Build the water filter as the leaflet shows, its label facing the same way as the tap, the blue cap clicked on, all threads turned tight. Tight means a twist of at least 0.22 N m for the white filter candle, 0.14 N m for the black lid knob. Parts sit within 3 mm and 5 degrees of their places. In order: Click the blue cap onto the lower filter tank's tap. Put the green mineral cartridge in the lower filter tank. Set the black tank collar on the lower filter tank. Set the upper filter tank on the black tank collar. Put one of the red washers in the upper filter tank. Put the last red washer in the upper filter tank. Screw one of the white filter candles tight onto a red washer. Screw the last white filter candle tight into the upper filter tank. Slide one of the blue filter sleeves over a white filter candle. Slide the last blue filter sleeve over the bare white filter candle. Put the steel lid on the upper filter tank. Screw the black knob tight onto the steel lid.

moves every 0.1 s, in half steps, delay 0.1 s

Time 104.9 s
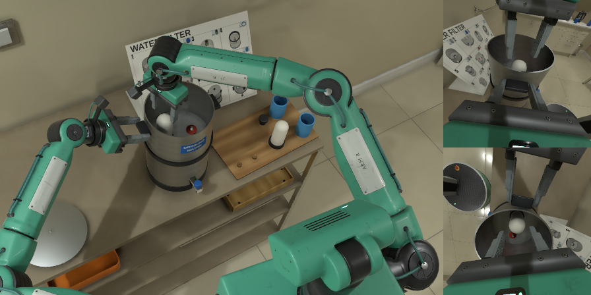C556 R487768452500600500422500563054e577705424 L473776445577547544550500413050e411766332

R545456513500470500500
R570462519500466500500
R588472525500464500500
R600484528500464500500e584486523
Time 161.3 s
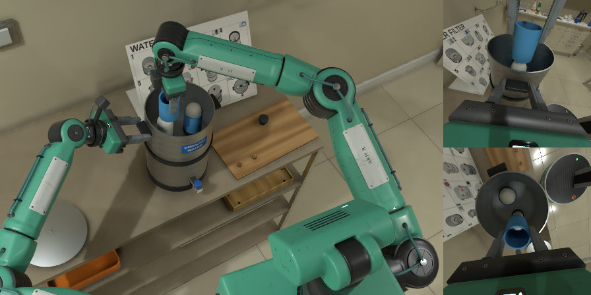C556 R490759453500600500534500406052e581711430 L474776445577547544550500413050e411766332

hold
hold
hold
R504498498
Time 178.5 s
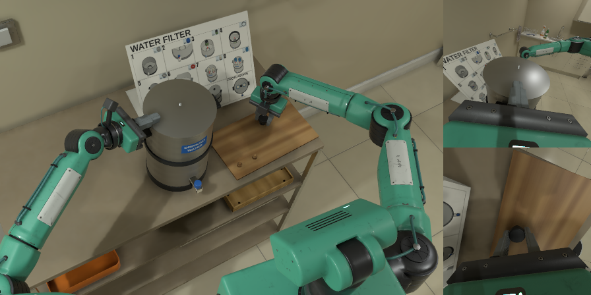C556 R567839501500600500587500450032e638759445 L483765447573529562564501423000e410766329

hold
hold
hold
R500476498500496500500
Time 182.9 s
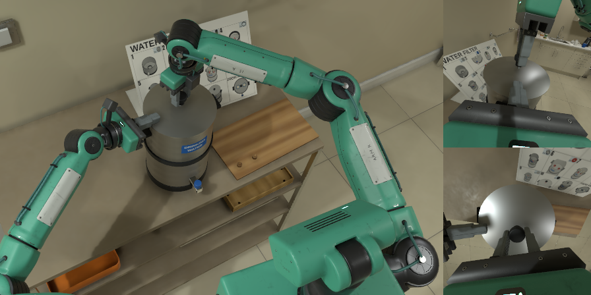C556 R497760457500600500564500577032e588721436 L483765447573529562564501423000e410767329

hold
R502500500
hold
hold
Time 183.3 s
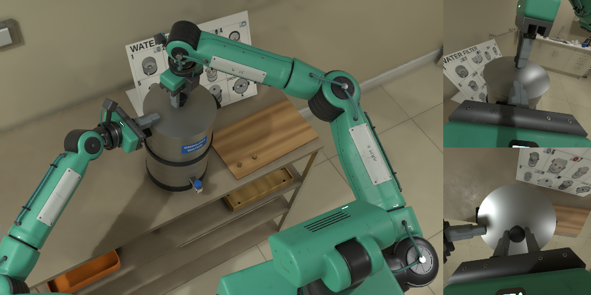C556 R497762457500600500564500577032e587721436 L483765447573529562564501423000e410767329

R502504500
R502508500500506500500
R502508500500544500500
R502504500500586502500
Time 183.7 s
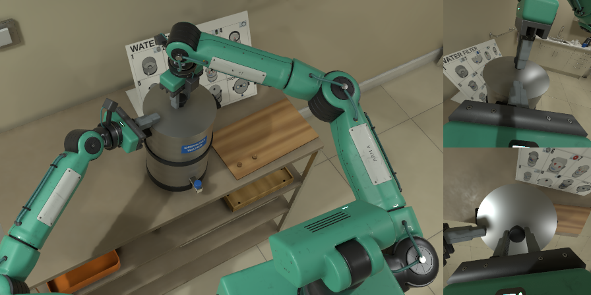C556 R497762457500600500565500576032e587722436 L483765447573529562564501423000e410767329

R502504500500606502500
R504504500500610502500
R504504500500610502500
R504504500500610502500
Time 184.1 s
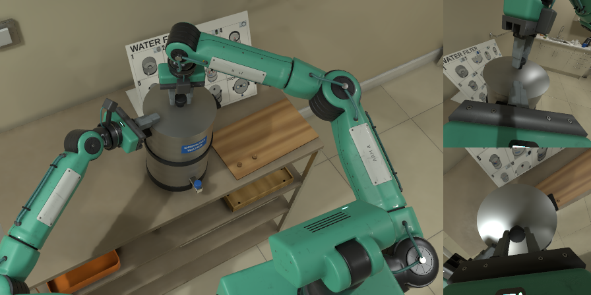C556 R497762457500600501600500506032e588720436 L483765447573529562564501423000e410767329

R504502500500610502500
R504502500500610502500
R504502500500610502500e501486494
R504502500500610502500
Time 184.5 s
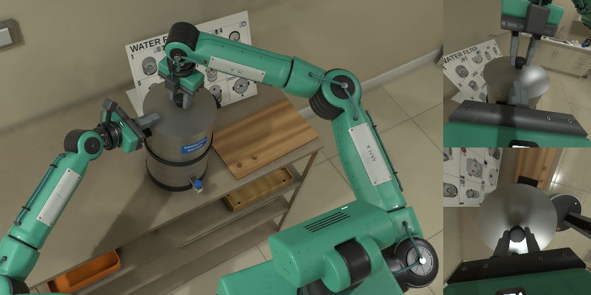C556 R497762457501600500574500433032e587719435 L483765447573529562564501423000e410767329

R504502500502610502500
R504502498502612502500
R504502498502612502500
R504502498502610500500
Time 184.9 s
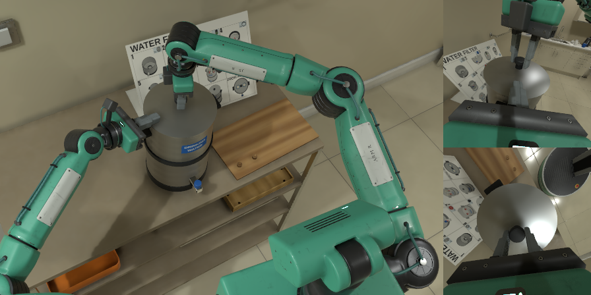C556 R497763457500600500513500401032e588715434 L483765447573529562564501423000e410767329

R504502498500610500500
R504502498500610500500
R504502498500610500500e493482489
R502502498500610500500
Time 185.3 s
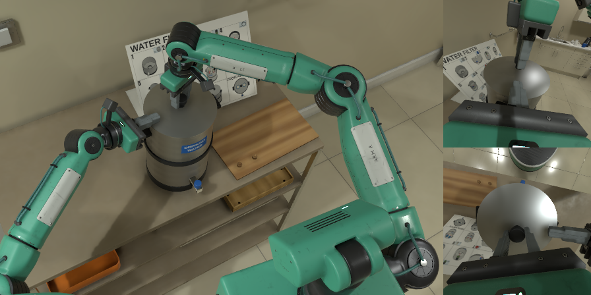C556 R497763458500600500438500422032e588713433 L483765447573529562564501423000e410767329

R502502496500610500500
R502502496500610502500
R502500496500610502500
R500500496498610502500
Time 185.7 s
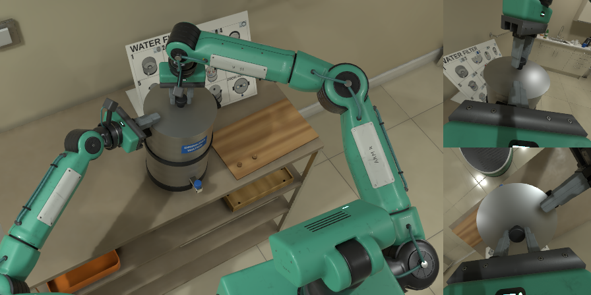C556 R497763458500600501400500500032e588708431 L483765447573529562564501423000e410767329

R500500496498610502500
R500500496500604502500
R500500496500582502500e491484489
R498500496500556502500
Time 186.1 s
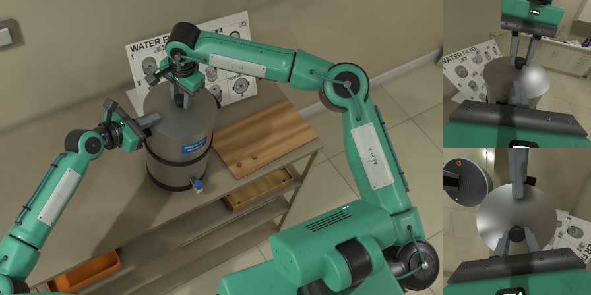C556 R498763458501600500428500569032e587705429 L483765447573529562564501423000e410767329

R498500498500530502500
hold
hold
R498500498502500502512
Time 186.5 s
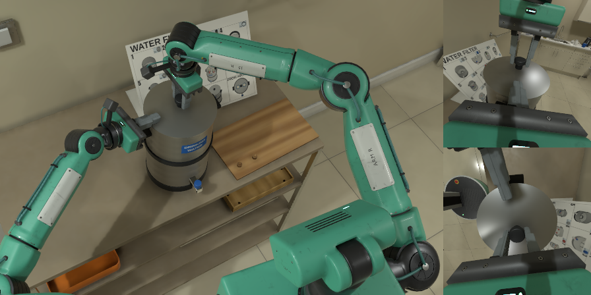C556 R498763458501600500442500582032e586703428 L483765447573530562564501423000e410767329

hold
hold
hold
R506498501500492500500 L508510501
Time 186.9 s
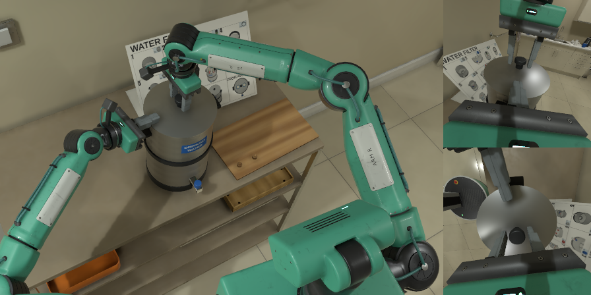C556 R497763457500600501442500582044e586703428 L482765447573529562564501423000e410767329

R504498500500454500500
R502500500500414500500
R502500500500394500500
R504500498500388500500
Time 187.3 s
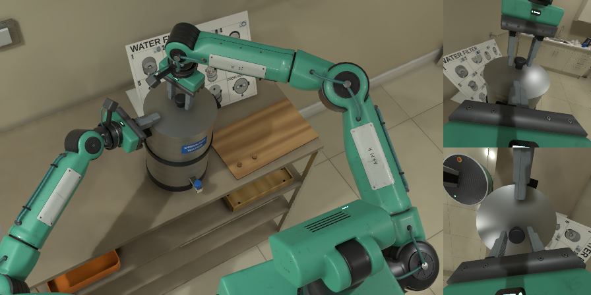C556 R497763457500600500419500559044e587705429 L483765447573530562564501423000e410767329

R504500498500388498500
R504500500500388498500
R502500500500388500500
R502498500500388500500
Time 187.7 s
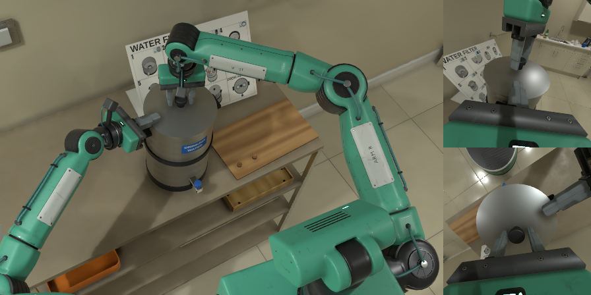C556 R497763457500600500402500481044e587709432 L483765447573529562564501423000e410767329

R504500498500388500500
R504500498500390500500e497514506
R502500500500390500500
R502498500500388500500
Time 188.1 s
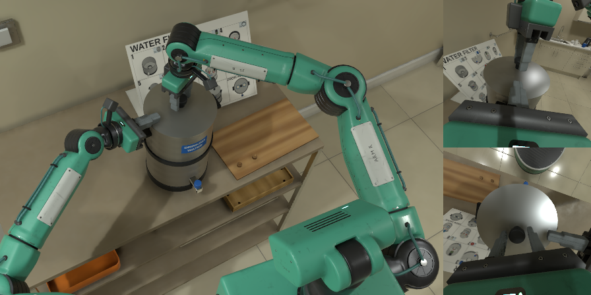C556 R497763457500600500455500411044e588713433 L483765447573530562564501423000e410767329

R502500500502388500500
R504500498502388500500
R504500498500388498500
R502498500500388498500
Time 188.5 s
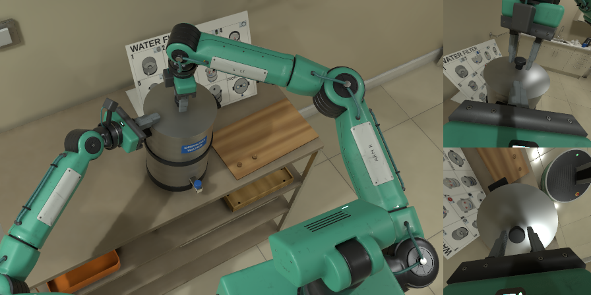C556 R497763457500600501536501407044e588716435 L483765447573529562564501423000e410767329

R502498500500388500500
R502500500500388500500
R504500500500388498500
R504500498500388498500
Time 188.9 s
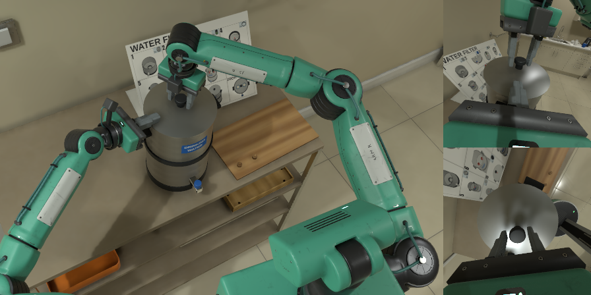C556 R497763457500600500593501462044e588719436 L483765447573529562564501423000e410767329

R502500498500388500500
R502500500500394500500e494506499
R504498500500416500500
R502498498500442500500
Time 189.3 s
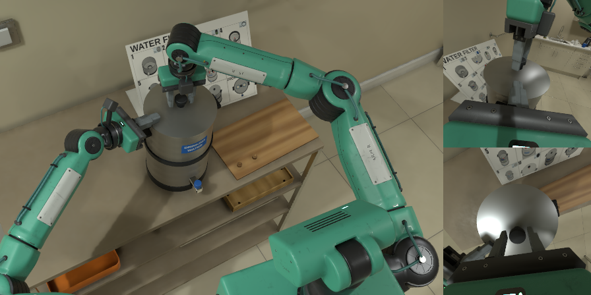C556 R497763457500600500592500539044e588721436 L483765447573529562564501423000e410767329

R502500500500472500500
R502500500500492500500
hold
R504498498500500500500
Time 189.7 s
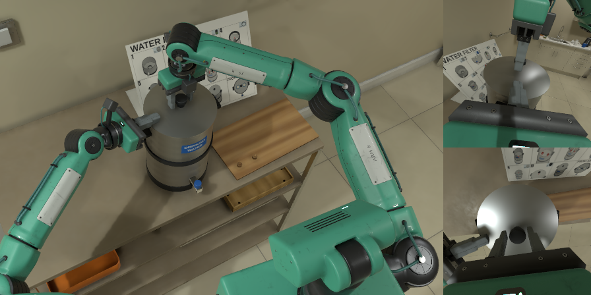C556 R497763457500600500583500555044e588722436 L483765447573529562564501423000e410767329

R504498500500500500460
R504498500500500500460
R502500498500500500467
hold
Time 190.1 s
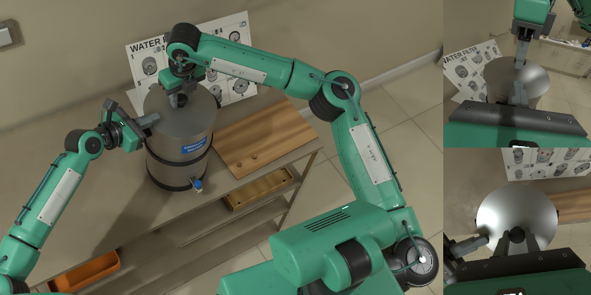C556 R497763457500600500583500556032e588722436 L483765447573529562564501423000e410767329

R502498498500524500500
R502498498500568500500
R502498498500600500500
R502498498500610502500
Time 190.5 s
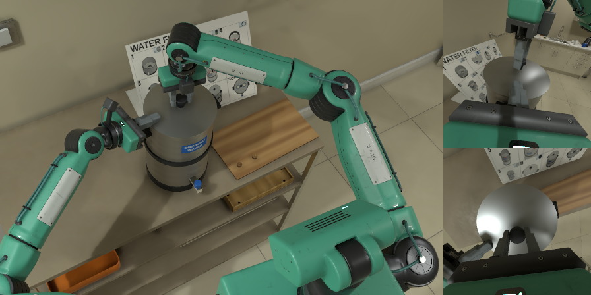C556 R497763457500600500593500536032e588721436 L483765447573529562564501423000e410767329

R502498498500612502500
R502498498500612502500
R502498498500612502500
R502498498500612502500e499484494
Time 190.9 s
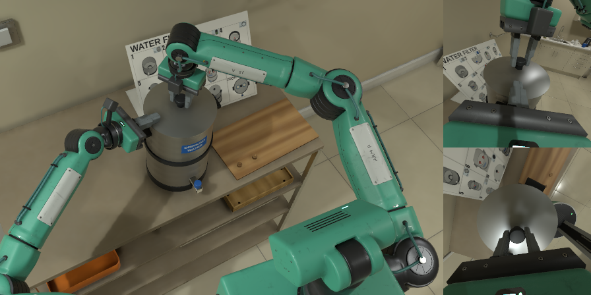C556 R497763457500600500590500457032e588719436 L483765447573529562564501423000e410767329

R502498498500612502500
R502498498500612502500
R502498498502612502500
R502498498502612502500
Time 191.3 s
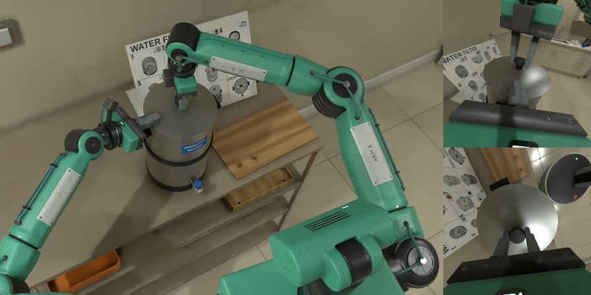C556 R497763457500600500519500402032e588716435 L483765447573529562564501423000e410767329

R500498500502612502500
R500498500500612502500
R500498500500612502500
R500496500500612500500e493480487
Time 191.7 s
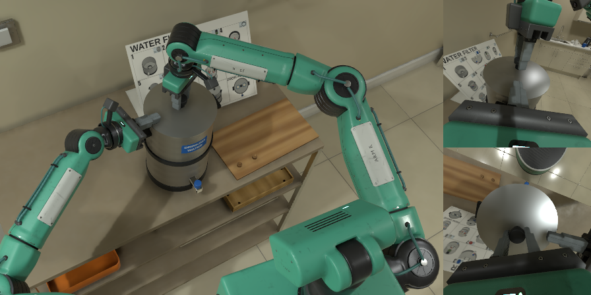C556 R497763457500600500450500414032e588714434 L483765447573530562564501423000e410767329

R500496498500612500500
R500496498500612502500
R502496498500612502500
R502496498500612502500
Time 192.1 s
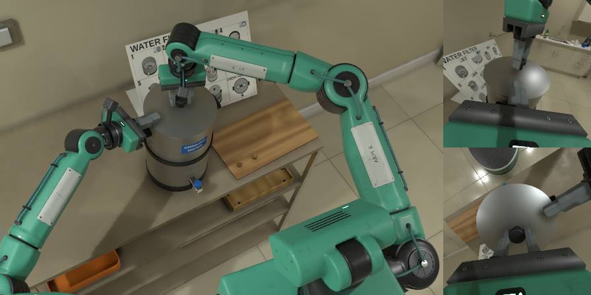C556 R497763458500600500401500488032e588709432 L483765447573529562564501423000e410767329

R500496498500610502500
R500496498500612502500
R500496498500598502500
R500496498502570502500
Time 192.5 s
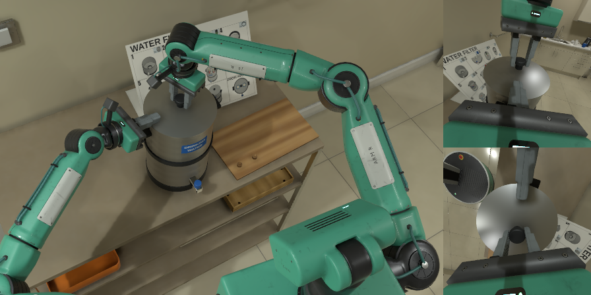C556 R497763458500600500423500564032e587706430 L483765447573530562564501423000e410767329

R500496498502542502500
hold
hold
hold
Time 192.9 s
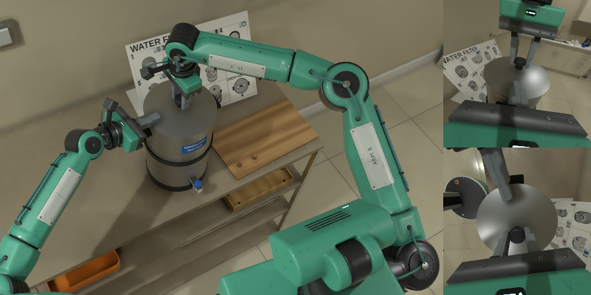C556 R497763458501600500442500582032e586704429 L483765447573529562564501423000e410767329

R500496498502500502512
hold
hold
hold
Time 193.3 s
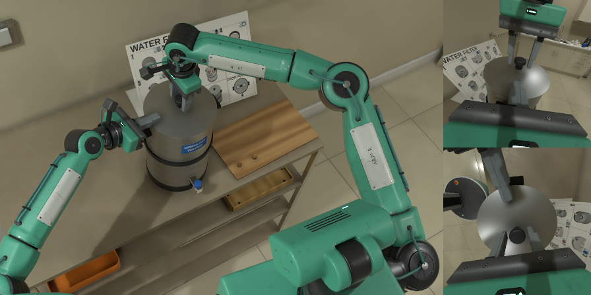C556 R497763457500600500443500582044e586704428 L483765447573529562564501423000e410767329

R504500502500474500500
R504500500500432500500e497512506
R504500500500400500500
R504498500500390500500
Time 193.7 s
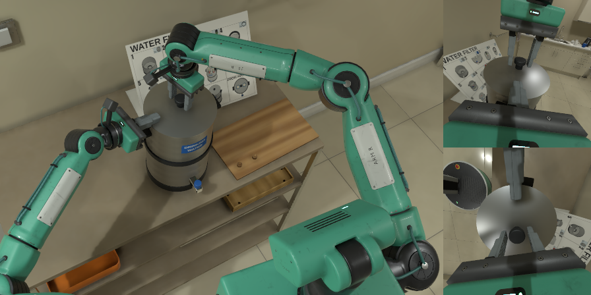C556 R497763457500600500420500559044e587705429 L483765447573530562564501423000e410767329

R504500500500388498500
R504500500500388498500
R502500500500388500500
R502498500500388500500
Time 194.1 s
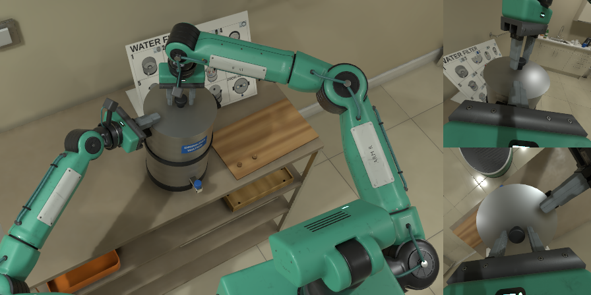C556 R497763457500600500402500481044e587709431 L483765447573529562564501423000e410767329

R502500498500388500500
R502500498500388500500
R504498500502390500500
R504500500500390500500e496512504
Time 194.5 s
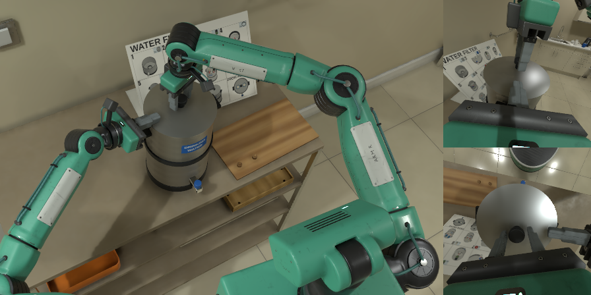C556 R497763457500600500447500415044e588713433 L483765447573529562564501423000e410767329

R504500498500388498500
R502498498500388500500
R502498498500388500500
R502500500500388500500
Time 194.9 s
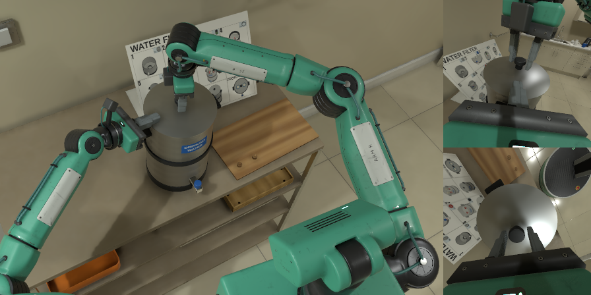C556 R497763457500600500526500403044e588715434 L483765447573529562564501423000e410767329

R502500500500388500500
R504500500500388500500
R504500500502388498500
R502498500500388498500
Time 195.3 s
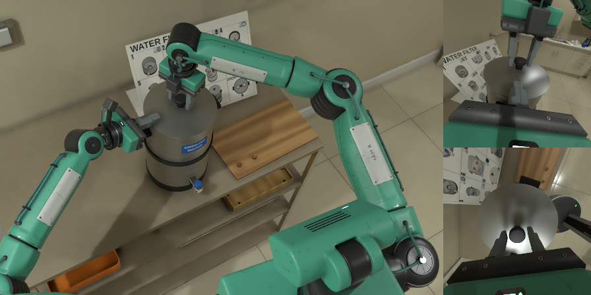C556 R497763457500600500588500453044e588719436 L483765447573529562564501423000e410767329

R502498498500390498500
R502500498500388500500
R504500500500402500500
R504500500500430500500
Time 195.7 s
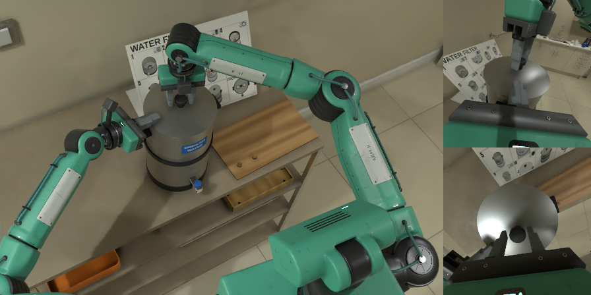C556 R497763457500600500595500532044e588722436 L483765447573529562564501423000e410767329

R502498500500460500500
R502498498500482500500
hold
R504500500
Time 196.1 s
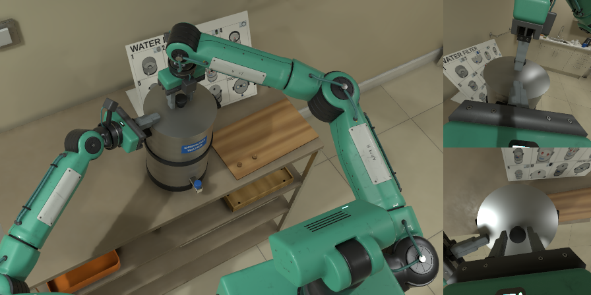C556 R497763457500600500583500555044e588723437 L483765447573529562564501423000e410767329

R504500500500500500460
R504500500500500500460
R502498500500500500460
R502498500500502500490
